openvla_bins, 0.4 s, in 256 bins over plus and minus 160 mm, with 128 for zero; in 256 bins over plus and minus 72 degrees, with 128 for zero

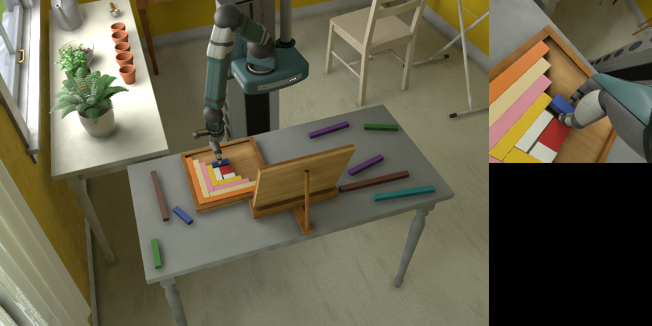R -102 -9 1990, 24 94 23, -16 -20 97, 10, tips 16 30 124, 15 65 125, 6 45 64. Base. Camera 2216, -5 -69 -72

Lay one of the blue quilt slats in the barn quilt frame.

128 127 126 128 125 125 40 128 121 129 128 136 129 128 128 127 128 128 128
